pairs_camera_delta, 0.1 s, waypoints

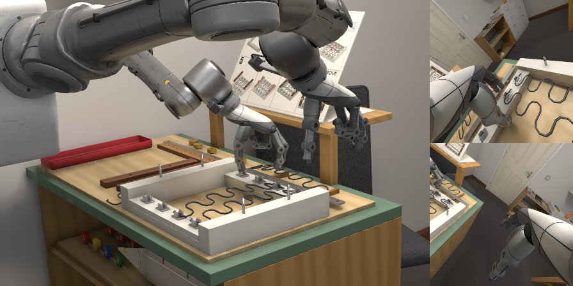R 203 12 1265, 5 96 27, 82 -19 54, 104, tips 9 -10 133, 26 112 135, 7 113 135, -11 43 72. L 102 50 1634, 6 96 28, -99 9 -9, 65, tips 12 -10 134, 26 -91 136, 7 -91 136, -11 -44 71. Base. Camera 592, -5 -96 -26

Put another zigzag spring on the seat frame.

R: position x=+0 y=+0 z=+0 rotation rx=-0.1 ry=-0.4 rz=-0.1 thumb thumb_x=+0 thumb_y=+0 thumb_z=+0 index index_x=-1 index_y=+0 index_z=+0 ring ring_x=+0 ring_y=+0 ring_z=+1 | L: position x=+11 y=-4 z=+41 rotation rx=+2.2 ry=+13.2 rz=+3.0 grip=+1 thumb thumb_x=+0 thumb_y=+0 thumb_z=+0 index index_x=+0 index_y=+0 index_z=+0 middle middle_x=+0 middle_y=+0 middle_z=+0 ring ring_x=+0 ring_y=+0 ring_z=+0 | base forward=-1 left=+0 turn_left=+0.0
